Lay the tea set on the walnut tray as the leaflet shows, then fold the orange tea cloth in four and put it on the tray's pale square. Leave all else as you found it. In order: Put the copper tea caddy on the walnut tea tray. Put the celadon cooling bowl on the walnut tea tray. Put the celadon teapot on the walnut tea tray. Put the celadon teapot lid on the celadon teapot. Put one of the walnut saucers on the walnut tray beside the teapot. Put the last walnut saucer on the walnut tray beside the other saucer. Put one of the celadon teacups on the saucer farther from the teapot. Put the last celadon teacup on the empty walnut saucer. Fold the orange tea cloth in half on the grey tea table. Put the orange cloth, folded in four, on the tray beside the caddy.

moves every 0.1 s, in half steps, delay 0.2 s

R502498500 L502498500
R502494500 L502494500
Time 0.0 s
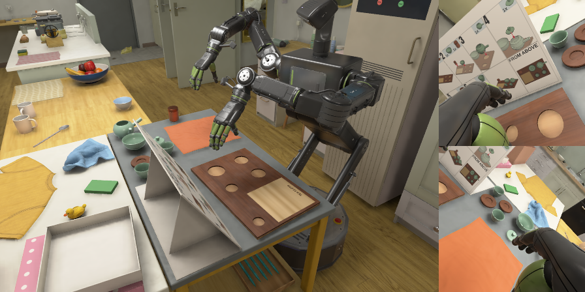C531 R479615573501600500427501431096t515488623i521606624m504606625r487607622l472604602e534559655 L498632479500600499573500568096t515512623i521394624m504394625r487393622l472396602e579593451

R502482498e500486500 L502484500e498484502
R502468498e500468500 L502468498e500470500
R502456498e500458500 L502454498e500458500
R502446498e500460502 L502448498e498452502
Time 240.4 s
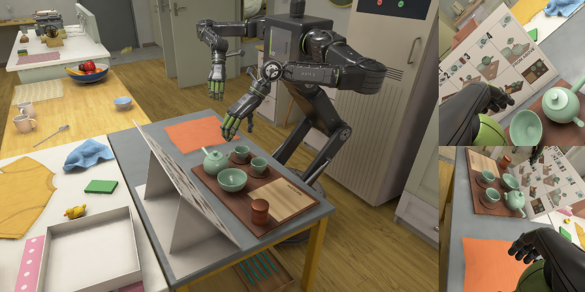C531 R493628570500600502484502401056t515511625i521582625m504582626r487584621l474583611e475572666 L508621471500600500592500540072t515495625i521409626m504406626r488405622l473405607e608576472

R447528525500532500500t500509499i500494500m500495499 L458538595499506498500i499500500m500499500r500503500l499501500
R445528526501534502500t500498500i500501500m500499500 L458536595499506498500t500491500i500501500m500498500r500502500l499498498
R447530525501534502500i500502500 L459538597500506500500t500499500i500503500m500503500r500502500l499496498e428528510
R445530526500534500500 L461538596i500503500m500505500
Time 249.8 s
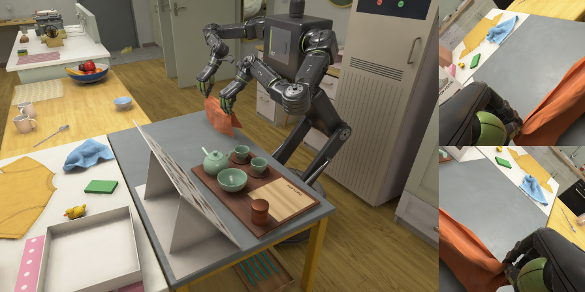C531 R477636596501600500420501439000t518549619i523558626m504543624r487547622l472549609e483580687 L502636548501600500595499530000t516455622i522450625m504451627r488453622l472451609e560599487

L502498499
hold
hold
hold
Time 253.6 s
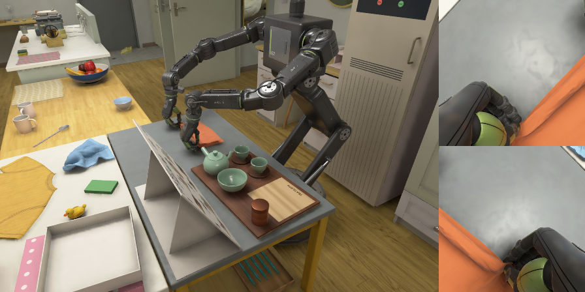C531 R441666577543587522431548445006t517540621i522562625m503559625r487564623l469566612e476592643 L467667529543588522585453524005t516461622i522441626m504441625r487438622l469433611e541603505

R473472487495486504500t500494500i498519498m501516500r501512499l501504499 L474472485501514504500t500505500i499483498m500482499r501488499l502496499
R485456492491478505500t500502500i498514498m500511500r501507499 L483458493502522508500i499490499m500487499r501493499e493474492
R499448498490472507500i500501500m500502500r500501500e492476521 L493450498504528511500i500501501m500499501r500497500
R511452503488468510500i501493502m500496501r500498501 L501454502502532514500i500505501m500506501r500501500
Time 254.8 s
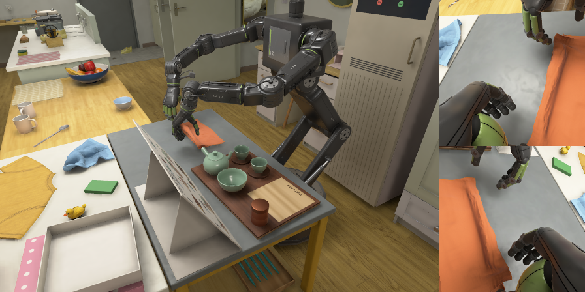C531 R445654577519596520469526409053t515513624i521581625m504581625r488581622l472583609e475589655 L460654529531595506592472472053t515487625i521419625m504419626r488418621l473417609e541598502

R534496508490468507500 L503496510504532511500
R535496506489468505500e503500522 L504496511504532511500
R539498503487468506500e505504522 L503496518504532513500
R541498498488468508500 L503498524504532513500
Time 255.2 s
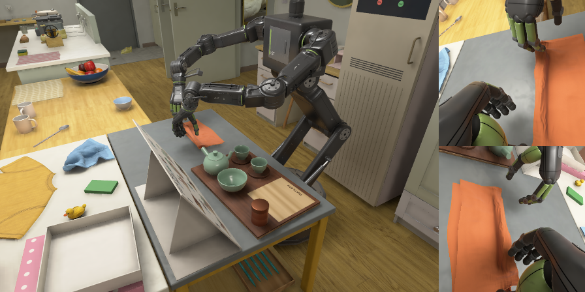C531 R451653578508598515491516402053t515513624i521581625m504581625r488581622l472583609e477591662 L460653531523597501584481449053t515487625i521419625m504419626r488418621l473417609e542599501

R550502491490466507500 L503500535504532511500
R553502483490466507500 L504504545504532511500
R559506475487468506500 L503506556504532511500
R562508470487468506500 L503506562502532514500
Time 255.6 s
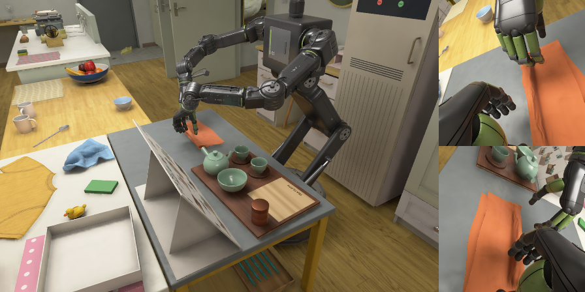C531 R462654576499600507518507402053t515513624i521581625m504581625r488581622l472583609e478593666 L460654539513599499569491428053t515487625i521419625m504419626r488418621l473417609e542602504

R561510468490470507500 L503506562502530512500
R554506471492472507500 L503506556503528510500e486504523
R543506478493478504500 L503504543502522508500
R529502487494486502500 L502502527502514506500
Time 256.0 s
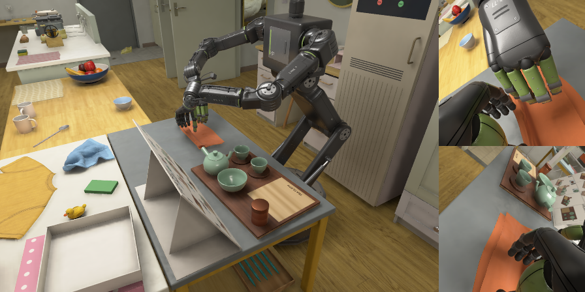C531 R474656569494600498540501408053t515513624i521581625m504581625r488581622l472583609e479597664 L460656552504600499551497414053t515487625i521419625m504419626r488418621l473417609e539604508

R517500493 L503502516
hold
hold
R502498499
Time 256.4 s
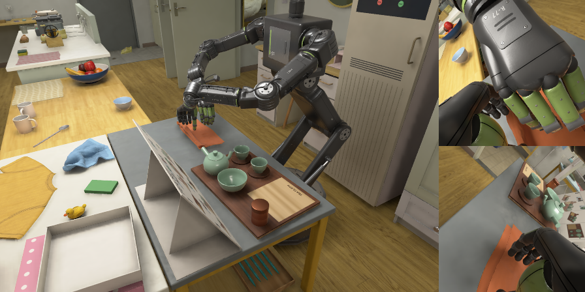C531 R477656567493600495546499411053t515513624i521581625m504581625r488581622l472583609e479598663 L460657556501600500545499411053t515487625i521419625m504419626r488418621l473417609e538605510

R501500497501500502500 L501500497
R494516494501496502500 L500514494501496497500
R486534490503494501500 L499532490505494494500
R486542488503492501500 L498542488505494494500
R488540487503492501500e503514470 L497540490503494497500
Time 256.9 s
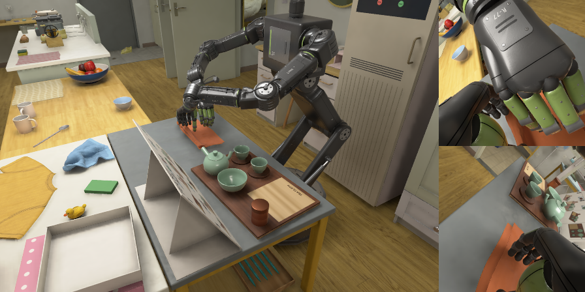C531 R476659566492600495547499412053t515513624i521581625m504581625r488581622l472583609e479599662 L459659555503600501547499412053t515487625i521419625m504419626r488418621l473417609e538605511

R493534492e501510477 L498532492501496497500
R497526497 L501524496
L504514501
R501508502 L506506500500500500500
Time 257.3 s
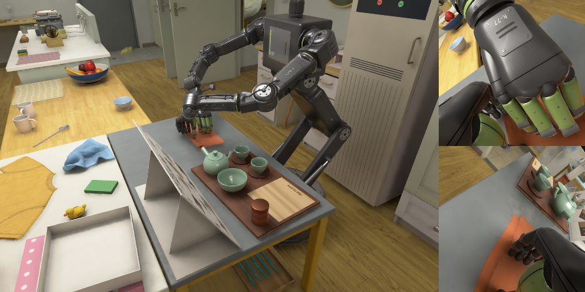C531 R474667564492600496551501414053t515513624i521580625m504581625r488581622l472583609e480602656 L458667553506600503550500413053t515487625i521419625m504419625r488418621l473417609e538608514

L504506499
L503506497
Lm500498501
Rt500505501i500496501m500495500r500495500l500495500 Lt500496500i500505500m500504501r500505500l500505500
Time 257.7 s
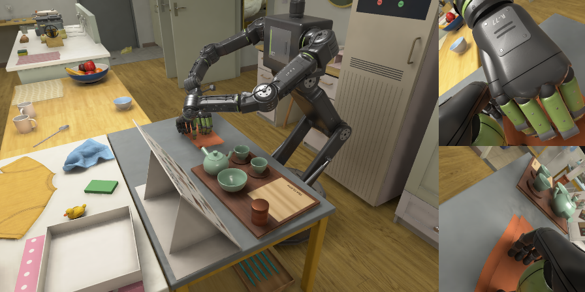C531 R474667564492600496551500414053t515512624i521580625m504581625r488581622l472583609e480602656 L458668553505600504550501413053t515488625i521419625m504420625r488418621l473417609e538609515

Rt500505500i500495500
Rm500495500r500495500l500495500 L504508499t500495500i500505500r500505500l500505500
R501508504t500505500i500494500m500495500r500495500l500495500 Lt500496500i500505500m500505500r500505500l500505500
Rm500495500r500495500l500495500 L505508496t500496500i500505500m500505500r500505500l500505500
Rt500504500i500495500m500495500r500495500l500495500 Lt500495500i500505500r500505500l500505500
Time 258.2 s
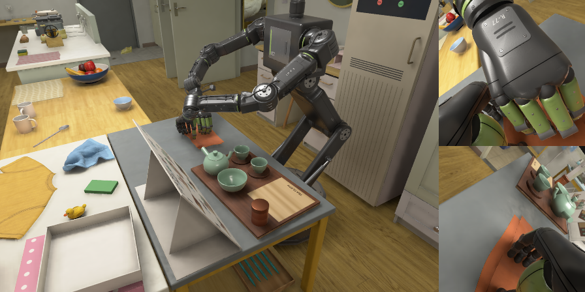C531 R474667564492600495551500414047t515515624i521578625m504576625r488577622l472579609e480602655 L458668554505600504550501413046t515484625i521424626m504423625r488423621l473422609e538609515

Rt500505500i500494500m500495500r500495500l500495500 Lt500495500i500505500m500504501r500505500l500505500
Rt500505500m500495500r500495500l500495500 Lt500495500i500505500m500504501r500505500l500505500
Rt500505500i500494500m500495500r500495500l500495500 Lt500494500i500506500m500504501r500505500l500505500
Rt501506500i500494500m500495500r500495500l500495500 Lt500494500i500506500m500505501r500505500l500505500
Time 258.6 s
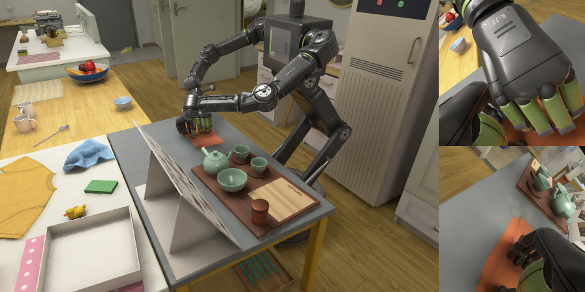C531 R474667563492600495551500414039t515518625i521575626m504570626r488571622l472572609e480602655 L458668553505600504550501413038t515481625i521430626m504428625r488429621l473428609e538609515

Rt501506500i500493500m500495500r500495500l500495500 Lt500494500i500506500r500505500l500505500
Rt501506500i500493500m500494500r500495500l500495500 Lt500493500i500506500m500505500r500505500l500505500
Rt500506500i500493500m500494500r500495500l500495500 L505506496t500493500i500506500m500505500r500505500l500505500
Rt500506499i500492499m500494499r500495500l501495500 Lt500493499i500506499m500505500r500505500l500505500
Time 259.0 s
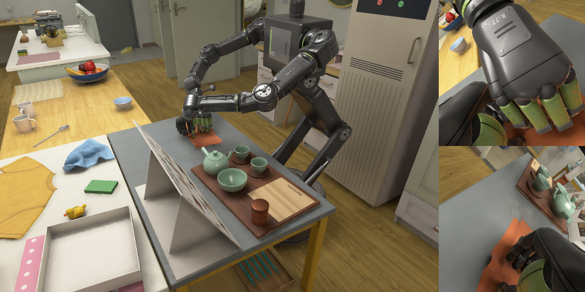C531 R474667563492600495551500414029t515524625i521571626m504564626r488564622l472566609e480602655 L458668553505600504550501413026t515476625i521437626m504433625r488435621l472434609e538609515

R500508506t500506499i500492499m500494499r500495500l501495500 L504508499t500493499i500506499m500504500r500505500l500505500
Rt500506500i501492500m500494500r500495500l500495500 Lt500493499i500505500m500504500r500505500l500505500
Ri501494500r500494500l500495500 Lm500504501r500505500l500505500
Rt500504500i500494500m500495500r500494500l500495500 Lt500495500i500505500r500505500l500505500
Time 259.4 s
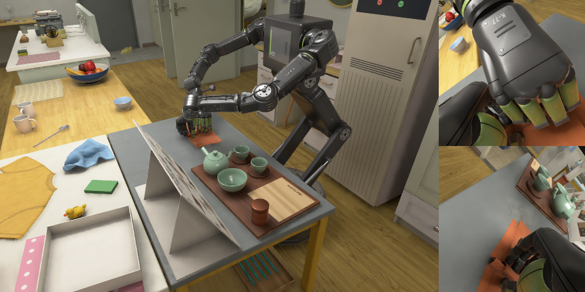C531 R474667563492600495551500414015t515530624i520564626m504557625r488558622l473560609e480602655 L458668553505600503550500413013t515470625i521444625m504439625r488442622l472440609e537609515

Rt500505500i500493500m500494500r500494500l500495500 Lt500495500i500506499m500504501r500505500l500505500
Rt500506500i500494500m500494500r500494500l500495500 Lt499495500i500506499m500499501r500505500l500505500
R501510504t500506500i500493499m500495499l500495500 Lt499493499r500505500l500505500
Rt501508499i500492498r500497499 Lt499496499i500502499m499500500l501502500
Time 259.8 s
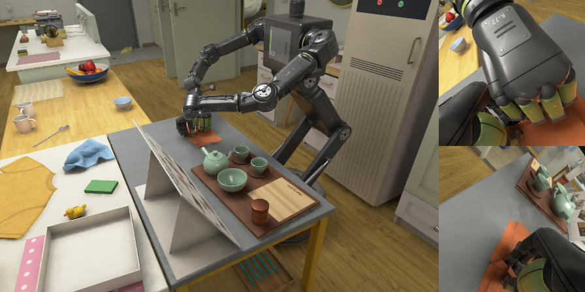C531 R474667564492600495551500414004t515535625i521557626m504552626r488551622l472554609e480602656 L458668553505600504550501413005t516466625i521449626m504443625r488448622l472447609e537609515

R500510506t501506499i500496499 Lt501480493i499510496m500506498l501501500
Rt503523491i499488495m500492496 Lt504464482i498519491m500510496
R502508506t505538481i498479490m501488493 Lt506453472i497525486m501513494l500501500
R502508506t507548471i497473486m502484491
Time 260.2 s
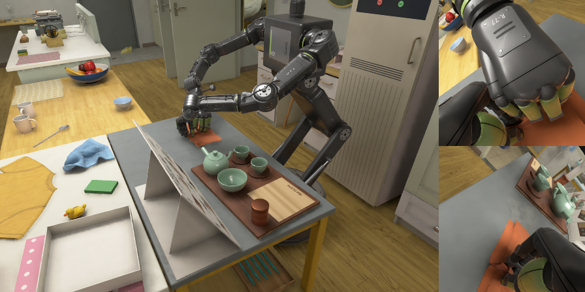C531 R474667563492600495551500414001t514536626i522553626m504550627r487548622l472549609e480602655 L458668553505600504550501413003t516465625i521451625m504443625r488452622l473450609e537609515

hold
hold
Rt508548471 Lt506458474
Ri497473486
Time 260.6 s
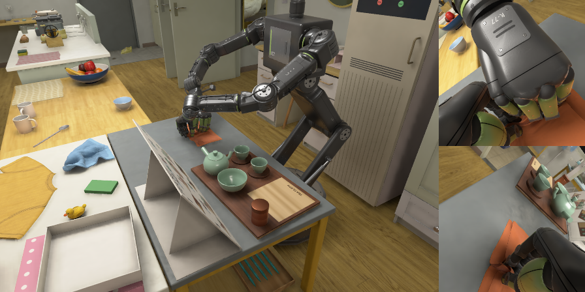C531 R473667563492600496551500414000t514537625i521553626m502550627r487547622l472549609e480602655 L458668553506600504550500413000t516461624i521448626m505448623r488453622l472451609e537609515

Rm503484491 L504508499
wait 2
R502490506 L506488498
R502468506 L506466500
R503436501 L504434499
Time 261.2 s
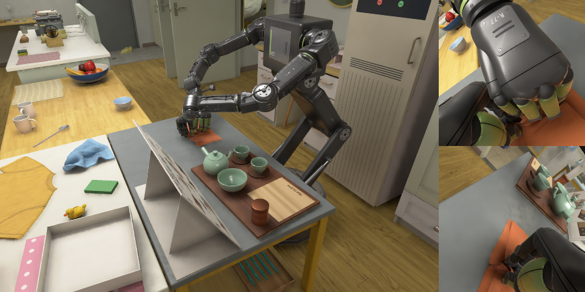C531 R473667564492600496551500414000t514537625i522552626m504551627r487547622l472549609e480602655 L459668553506600504550500413000t516460624i521448626m505448623r488453622l472451609e537609515

R504412501 L504412501
R504398501e484448509 L504396499
R503394501 L504392501
R505394496 L505392496
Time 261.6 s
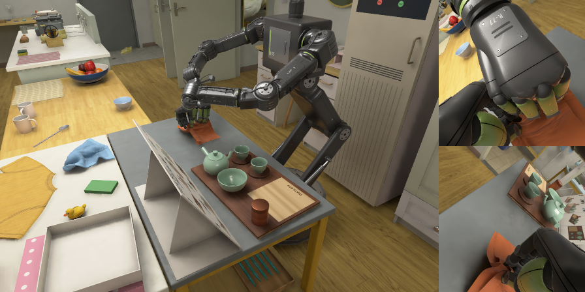C531 R473653564492600496551501414000t514537625i522552626m504551627r487547622l472549609e478597657 L459653553506600503550500413000t516459624i522447626m505449623r488453622l472451609e538605510

R512396492 L510394493e495448476
R525400480 L523398480e504452467
R538406467 L538404467
R554424452 L554422452
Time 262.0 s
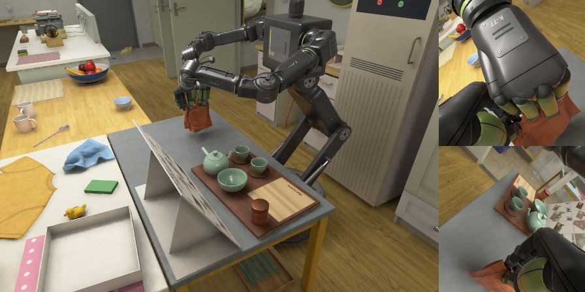C531 R475630563492600496551501414000t514537625i522552626m504551627r487547622l472549609e475586658 L460630552506600503550500413000t516459624i522447626m505449623r488453622l472451609e537595505

R566438442 L564436442
R573454433e499470431 L572452436
R575466431500498500500e504472425 L575466432
R577472430e509476422 L577474430
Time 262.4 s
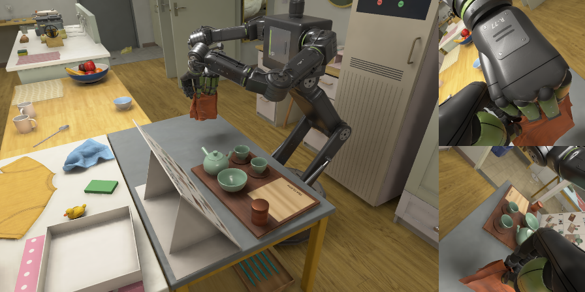C531 R486615552492600496551501414000t514537625i522552626m504551627r487547622l472549609e473578649 L472615541505600503550500413000t516459624i522447626m505449623r488453622l472451609e544589495

R575474432500500500500 L577476432
R571476438 L573476437499500498500
R563478447 L563480447
R548482460 L546484460
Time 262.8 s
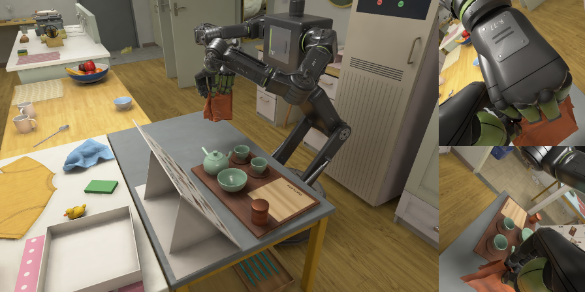C531 R502609536492600497551502414000t514538625i522552626m504551627r487547621l472549609e475572632 L488609526505600503550500414000t516459624i522447626m505449623r488453622l472451609e559587483

R530488476 L530490476
R513492489 L515492489
hold
R501498504
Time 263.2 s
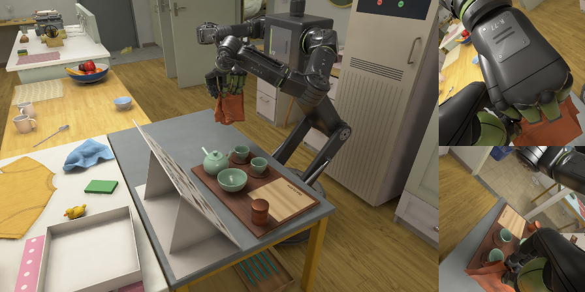C531 R511606528492600497551502414000t514538625i522552626m504551627r488547621l472549609e479569621 L497606518506600503550500414000t516459623i522447627m505449623r488453622l472451609e569586478

hold
hold
hold
R501498504
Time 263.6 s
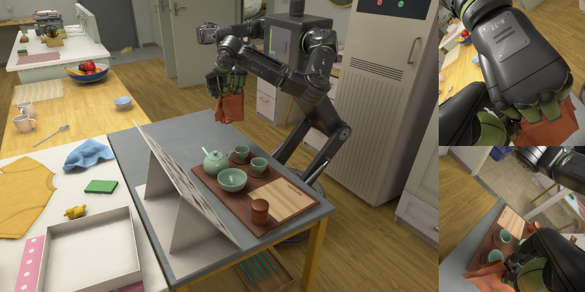C531 R511606528492600497551501414000t514538625i522552626m504551627r488547621l472549609e479569620 L497606518506600503550499414000t516459623i522447627m505449623r488453622l472451609e570586478

R502498506 L501498504
hold
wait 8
B500504500
B500510500
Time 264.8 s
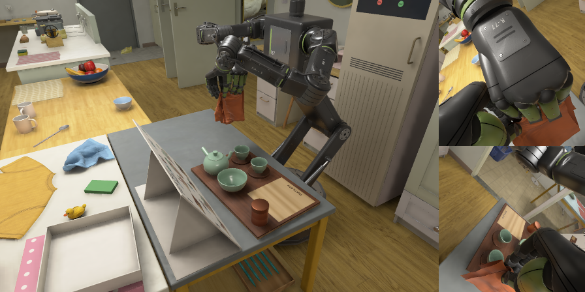C531 R511606528492600497551501414000t514538625i522552626m504551627r487547621l472549609e479569620 L497606518506600503550499414000t516459623i522447627m505449623r488453622l472451609e570586478

B500517501
B500523502
B500529502
B500535501
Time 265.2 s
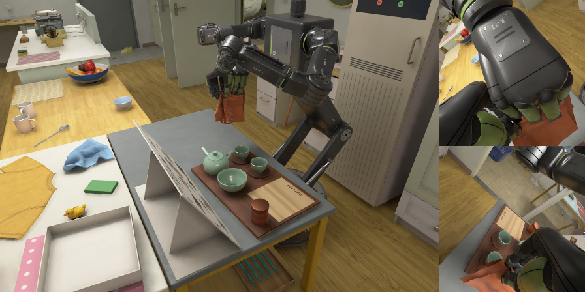C531 R513606525492600496551501414000t514538625i522552626m504551627r487547621l472549609e480569617 L498606515506600503550499414000t516459623i522447627m505449623r488453622l472451609e572586474

B500540502
B500545502
B499550503
B499553502
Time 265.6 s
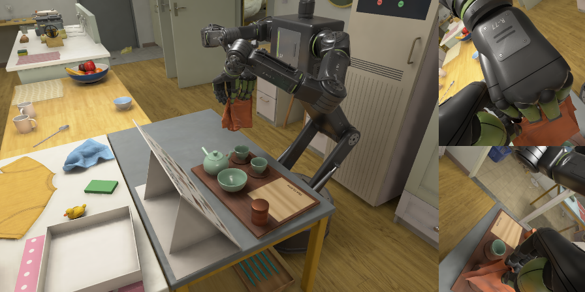C531 R521606509492600496552501415000t514538625i522552626m504551627r487547621l472549609e488569598 L506606498506600503551499414000t516459623i522447627m505449623r488453622l472451609e581586456

B500556503
B500559503
B500560503
B500562503
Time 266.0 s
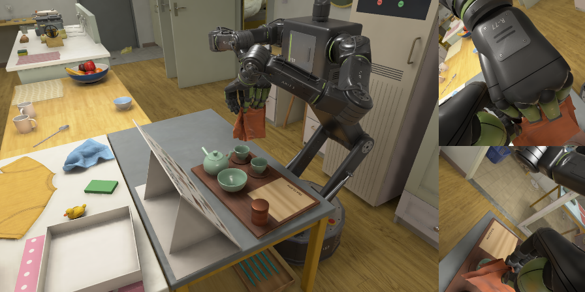C531 R530606490492600496553501415000t514538625i522552626m504551627r487547621l472549609e496569581 L516606479506600503551499414000t516459623i522447627m505449623r488453622l472451609e589586440

B499563503
B499562503
B500560503
B500559503
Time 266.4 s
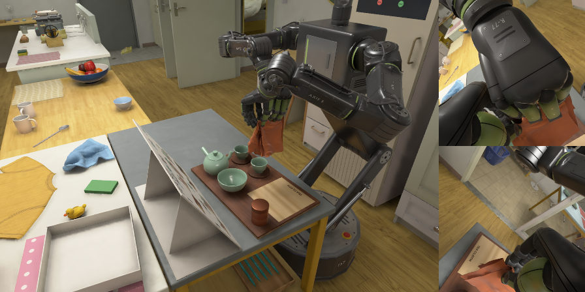C531 R542606465492600496553501415000t514538625i522552626m504551627r487547621l472549609e508569556 L528606454506600503552499415000t516459623i522447627m505449623r488453622l472451609e602586416

B499558503
B499554503
B500550503
B500547502
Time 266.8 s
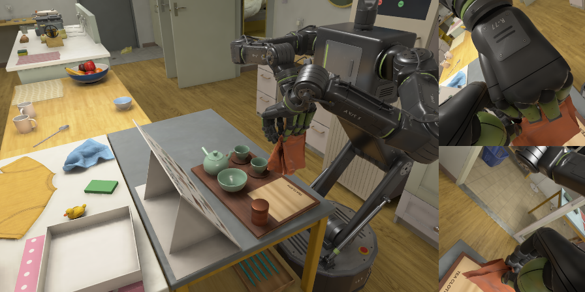C531 R554606441492600496554501416000t514538625i522552626m504551627r487547621l472549609e519569532 L540606430506600503553499415000t516459623i522447627m505449623r488453622l472451609e614586392

B500542502
R499498504 B500537502
B500531502
B500525501
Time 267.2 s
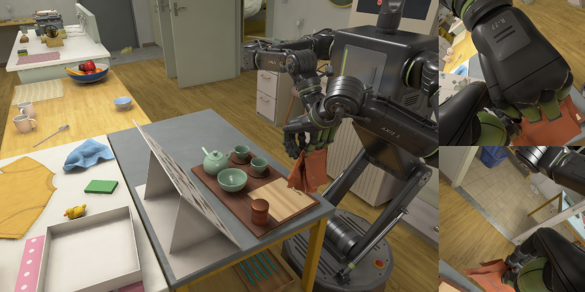C531 R564606422492600496555502416000t514538625i522552626m504551627r487547621l472549609e528569513 L550606411506600503554500416000t516459623i522447627m505449623r488453622l472451609e624586374

B500519501
B500513500
B500506500
hold
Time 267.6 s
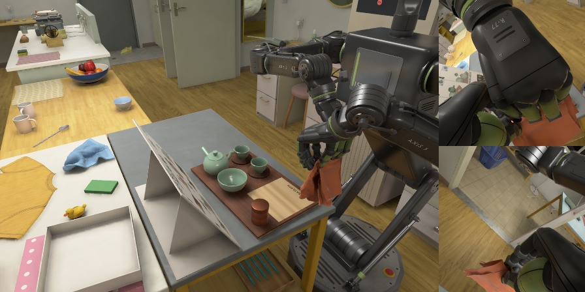C531 R570606412492600496555502417000t514538625i522552626m504551627r487547621l472549609e533569503 L556606400506600503554500416000t516459623i522447627m505449623r488453622l472451609e630586364

hold
hold
hold
hold
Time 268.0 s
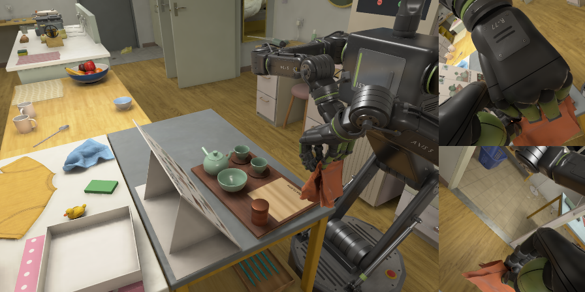C531 R570606411492600496555501417000t514538625i522552626m504551627r487547621l472549609e534569501 L556606400506600503554499416000t516459623i522447627m505449623r488453622l472451609e631586363

hold
hold
hold
hold
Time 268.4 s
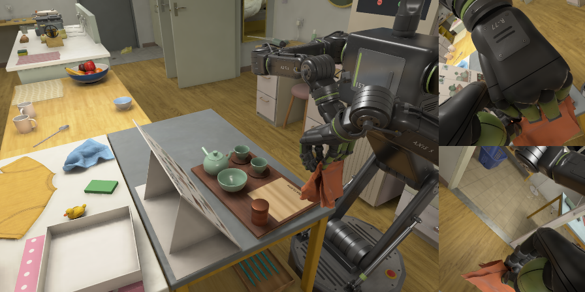C531 R570606410492600496555501417000t514538625i522552626m504551627r487547621l472549609e534569501 L556606399506600503554500416000t516459623i522447627m505449623r488453622l472451609e631586362

hold
hold
hold
hold
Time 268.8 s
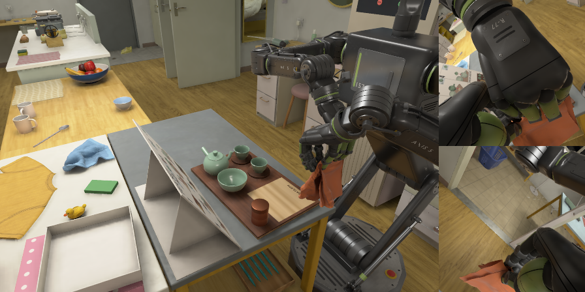C531 R570606410492600496555501417000t514538625i522552626m504551627r487547621l472549609e534569501 L556606399506600503554499416000t516459623i522447627m505449623r488453622l472451609e631586362

R501500504 L501500502
R503518503 L503518503
R504540501 L503540503
R504564501 L505564503
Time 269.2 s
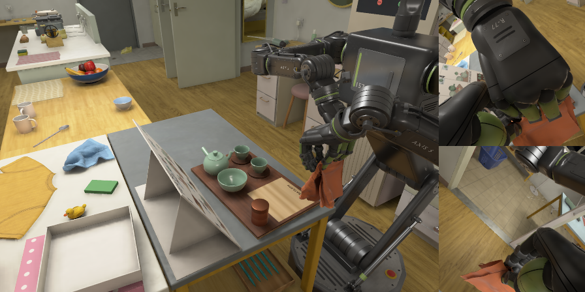C531 R570606410492600496555501417000t514538625i522552626m504551627r487547621l472549609e534569501 L556606399506600503554499416000t516459623i522447627m505449623r488453622l472451609e631586362

R506582500 L505584503
R507596502 L505596503
R509602502e508554500 L505602503
R509604502e510550499 L507604502
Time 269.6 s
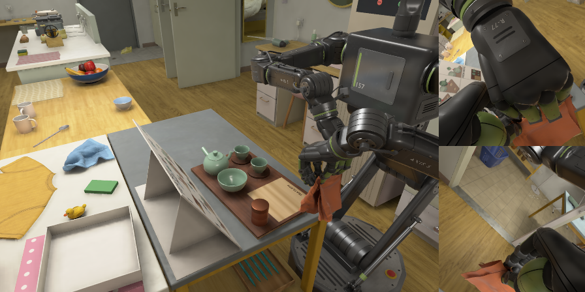C531 R571620410492600496555502417000t514538625i522552626m504551627r488547621l472549609e534577501 L557620399506600503554499416000t516459623i522447627m505449623r488453622l472451609e635592363

R509602502 L507604502
R506602507498500499500 L502604508
R498596515496500499500 L496598518498498501500
R480572541494500500500 L480574541496498501500e478528520
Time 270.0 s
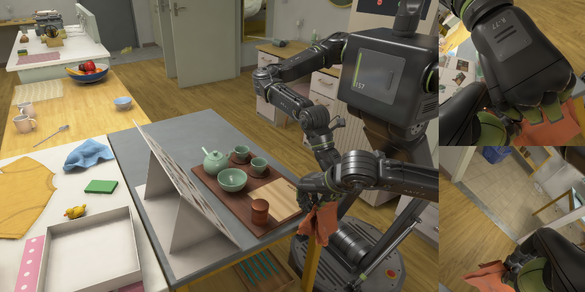C531 R573643410492600496555501417000t514538625i522552626m504551627r488547621l472549609e536589501 L558643399506600503554499416000t516459623i522447627m505449623r488453622l472451609e639601365

R461546564490500501500 L463546564494500502500
R451524579487500499500 L451522579492500500500
R450510584487500497500e479504601 L449510582490500501500
R450504584485502498500e484498604 L449504582490500503500
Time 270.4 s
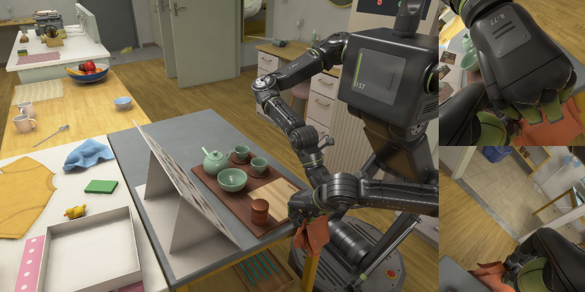C531 R569659417492599492555497417000t514538625i522552626m504551627r488547621l472549609e536599511 L554660407506600502554498416000t516459623i522447627m505449623r488453622l472451609e635608370

R451504581485502498500 L453502579490500503500
R453506581485502498500 L453502579490500501500
R454504576483500498500 L454502574488500501500
R457504571483500498500 L458504569490502503500
